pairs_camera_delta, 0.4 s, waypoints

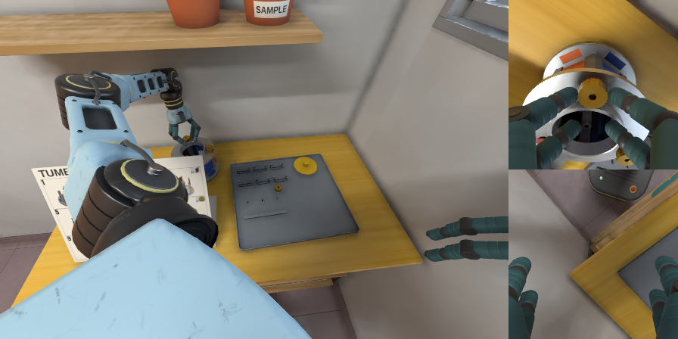R 331 139 281, 0 64 76, -85 -41 34, 112, tips 19 -66 131, 19 66 131, -19 66 131, -19 -66 131. L -256 -118 777, 11 75 65, 80 -46 39, 27, tips 19 21 131, 19 -22 131, -19 -20 131, -19 20 130. Base. Head 49 50. Camera 1466, 0 -64 -77

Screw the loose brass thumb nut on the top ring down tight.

R: position x=+0 y=+0 z=-1 rotation rx=-0.1 ry=+0.2 rz=+0.4 index index_x=+0 index_y=+0 index_z=+0 middle middle_x=+0 middle_y=+0 middle_z=+0 | L: position x=+4 y=-5 z=+4 rotation rx=-0.1 ry=-18.6 rz=-22.0 grip=-1 index index_x=+0 index_y=+1 index_z=+1 middle middle_x=+0 middle_y=+0 middle_z=+0 ring ring_x=+0 ring_y=+1 ring_z=+0 | base forward=+0 left=+0 turn_left=+0.0 | head pan=-0.1 tilt=+0.0
